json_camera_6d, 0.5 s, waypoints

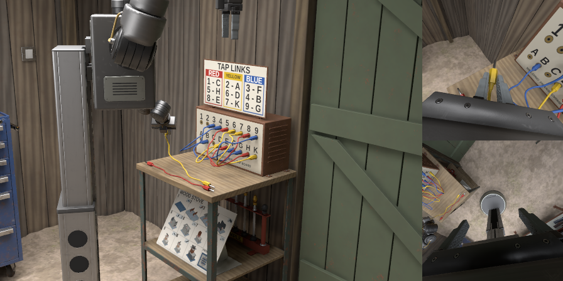R 59 -333 1510, -2 97 26, 21 25 -94, 110. L -211 -42 2279, 4 42 91, 100 3 -6, 17. Base. Camera 1510, 2 -97 -26
{"right": {"position": [0.059, -0.333, 1.510], "rotation": [0.978, -0.039, 0.203, 0.207, 0.255, -0.945], "gripper": 0.110}, "left": {"position": [-0.211, -0.042, 2.279], "rotation": [0.050, -0.908, 0.417, 0.998, 0.027, -0.060], "gripper": 0.017}, "base": [0.000, 0.000, 0.000]}

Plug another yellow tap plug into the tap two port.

{"right": {"position": [0.060, -0.333, 1.510], "rotation": [0.978, -0.038, 0.204, 0.207, 0.255, -0.945], "gripper": 0.110}, "left": {"position": [-0.138, -0.102, 2.290], "rotation": [0.412, -0.866, 0.284, 0.779, 0.173, -0.603], "gripper": 0.000}, "base": [0.000, 0.000, 0.000]}
